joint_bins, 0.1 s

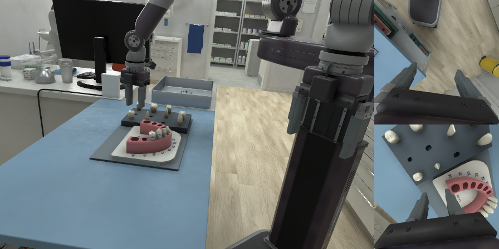R joints 28 69 8 70 2 33 -61, 491 -417 121, 0 2 -100, -53 85 1, 42. L joints 7 26 27 103 0 24 -7, 419 229 250, 0 0 -100, 0 100 0, 94. Torso joints 926. Base. Camera 873 443 439, -54 -75 -39, -82 56 8

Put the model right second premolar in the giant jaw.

134 135 125 119 129 133 108 115 128 128 128 128 128 128 128 255 128 128 128 128
